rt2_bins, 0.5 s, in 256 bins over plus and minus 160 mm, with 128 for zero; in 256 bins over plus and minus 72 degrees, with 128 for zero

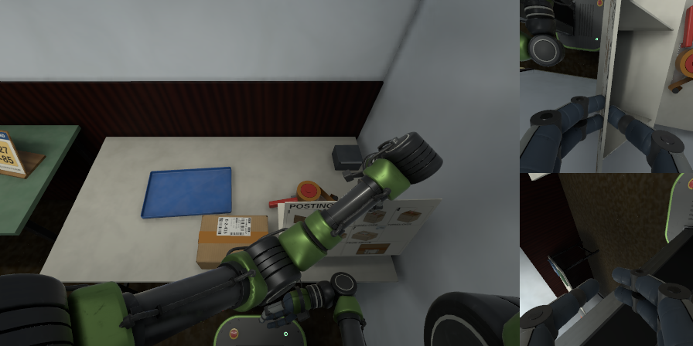R 166 -23 178, -33 75 -57, -9 -63 -77, 14, tips 0 -16 146, 12 15 147, -12 16 147. L 419 -281 426, -18 0 -98, 98 2 -18, 0, tips 0 7 144, 12 -8 146, -12 -9 145. Base. Head 0 55. Camera 104 -3 1018, 57 0 -82, 0 -100 0

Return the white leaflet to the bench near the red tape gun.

0 128 128 128 128 128 128 226 128 128 128 128 128 128 128 128 128 122 114 84 128 127 126 255 128 128 128 128 128 128 128 128 128 128 128 128 128 128
